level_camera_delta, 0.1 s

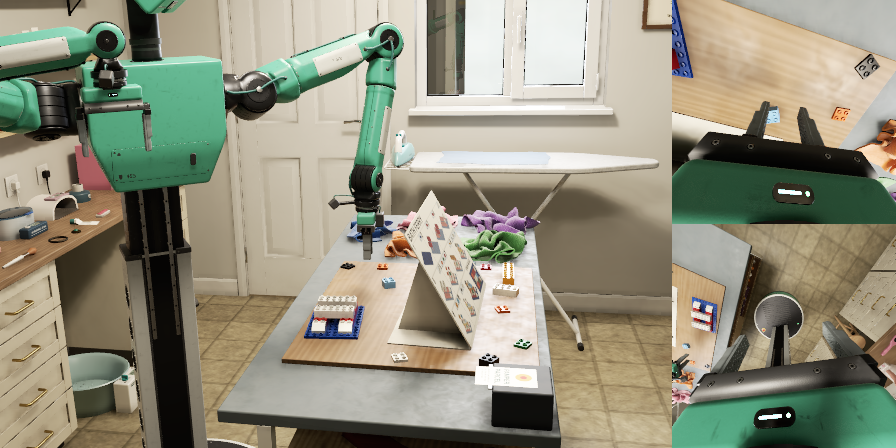R -444 256 1522, 0 100 0, -92 0 -39, 110. L 67 659 2040, 0 100 -1, 12 1 99, 42. Base. Camera 1604, -1 27 96, 100 3 0

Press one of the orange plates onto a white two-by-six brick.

R500500500500500500500 L519503561500500500500 B500500500
